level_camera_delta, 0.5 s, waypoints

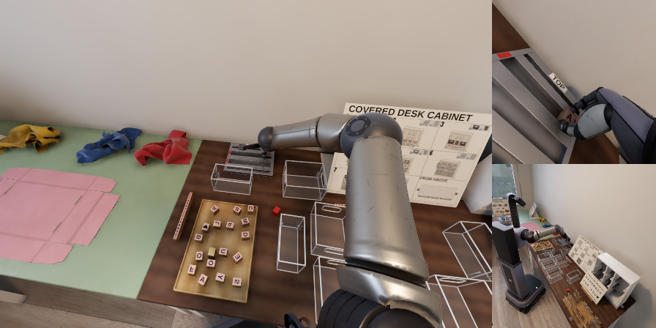R 73 581 556, 1 100 3, 16 -3 99, 9, tips 12 24 104, 13 54 105, 6 38 53, -9 35 47. Base. Head -20 49. Camera 612, 0 76 65, 100 0 0

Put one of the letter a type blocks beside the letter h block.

R500498500500500500502t500498500i500502500m500500501r500500501 B500500500 E501500
